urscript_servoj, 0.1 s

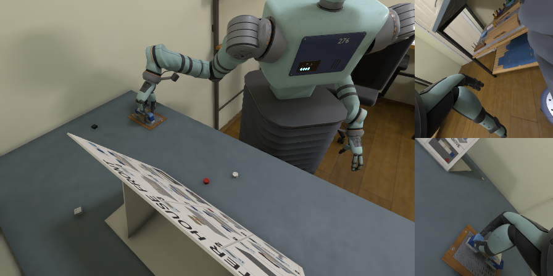R joints -36 8 82 131 94 -100 26, 48 -576 846, 0 0 -100, 68 -74 0, 3, tips 13 29 104, 13 52 105, 6 38 53. L joints -42 14 -13 120 5 -33 21, 174 250 571, -1 0 -100, -100 0 1, 81, tips 13 10 103, 18 -89 104, 3 -90 105. Torso joints 175. Base. Camera 692 -418 1286, -73 6 -68, 12 99 -4
servoj([-0.6357, 0.1440, 1.4333, 2.2921, 1.6345, -1.7475, 0.4536]) # right
rq_move(245) # right
set_thumb([0.013, 0.029, 0.104]) # right
set_index([0.013, 0.052, 0.105]) # right
set_middle([0.006, 0.038, 0.053]) # right
servoj([-0.7376, 0.2441, -0.2233, 2.0949, 0.0920, -0.5734, 0.3580]) # left
rq_move(0) # left
set_thumb([0.013, 0.010, 0.103]) # left
set_index([0.018, -0.089, 0.104]) # left
set_middle([0.003, -0.090, 0.105]) # left
set_torso([0.175])
set_base([0.000, 0.000, 0.0000])

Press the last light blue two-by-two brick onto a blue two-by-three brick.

servoj([-0.6356, 0.1421, 1.4326, 2.2924, 1.6346, -1.7483, 0.4519]) # right
rq_move(255) # right
set_thumb([0.015, 0.040, 0.100]) # right
set_index([0.015, 0.040, 0.101]) # right
set_middle([0.006, 0.037, 0.053]) # right
